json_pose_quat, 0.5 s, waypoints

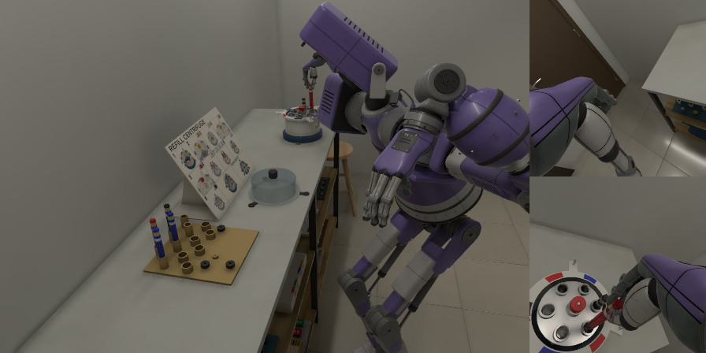R -41 -788 245, 0 0 -100, 36 -93 0, 9, tips 15 33 124, 24 57 126, 6 58 125, -10 43 56. L 330 400 340, 0 0 -100, -92 -39 0, 96, tips 15 12 123, 21 -106 124, 4 -106 125, -13 -107 122. Base. Camera 718 936 731, -25 -86 -45, -95 31 -7
{"right": {"position": [-0.041, -0.788, 0.245], "rotation": [0.001, 0.983, 0.182, -0.001], "gripper": 0.009, "thumb": [0.015, 0.033, 0.124], "index": [0.024, 0.057, 0.126], "middle": [0.006, 0.058, 0.125], "ring": [-0.010, 0.043, 0.056]}, "left": {"position": [0.330, 0.400, 0.340], "rotation": [0.000, 0.833, -0.553, 0.000], "gripper": 0.096, "thumb": [0.015, 0.012, 0.123], "index": [0.021, -0.106, 0.124], "middle": [0.004, -0.106, 0.125], "ring": [-0.013, -0.107, 0.122]}, "base": [0.000, 0.000, 0.000]}

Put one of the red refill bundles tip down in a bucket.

{"right": {"position": [-0.041, -0.788, 0.238], "gripper": 0.000, "thumb": [0.017, 0.051, 0.118], "index": [0.022, 0.047, 0.122], "middle": [0.006, 0.050, 0.121], "ring": [-0.010, 0.042, 0.056]}, "left": {"rotation": [0.002, 0.833, -0.553, 0.002]}}
